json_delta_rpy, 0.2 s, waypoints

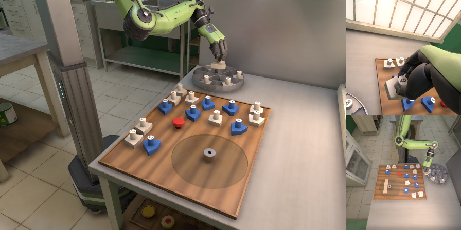R 387 -479 205, 20 -10 -97, -12 -99 8, 15, tips 15 31 124, 23 62 125, 6 61 125, -10 43 56. Base. Camera -339 -1163 568, 48 68 -56, 81 -58 -1

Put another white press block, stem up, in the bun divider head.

{"arm": {"position": {"x": 0.2, "y": -0.1, "z": 0.1}, "rotation": {"roll": 0.1, "pitch": 0.0, "yaw": 0.1}, "grip": 0.01, "thumb": {"thumb_x": 0.8, "thumb_y": 14.6, "thumb_z": -4.3}, "index": {"index_x": -1.3, "index_y": -7.4, "index_z": -2.3}, "middle": {"middle_x": -0.1, "middle_y": -8.1, "middle_z": -3.3}, "ring": {"ring_x": 0.0, "ring_y": 0.0, "ring_z": -0.1}}, "base": {"forward": 0.0, "left": 0.0, "turn_left": 5.4}}
